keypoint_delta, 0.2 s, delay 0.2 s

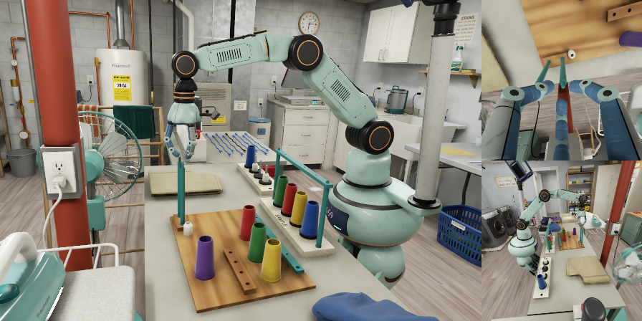R -154 263 914, 0 100 0, -40 0 -92, 27, tips 0 -21 147, 19 11 146, -19 10 147. Base. Camera 525, 2 29 96, 100 -5 0

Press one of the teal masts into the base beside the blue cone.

R497507498501501505498501496t500500500i501500500m500500500
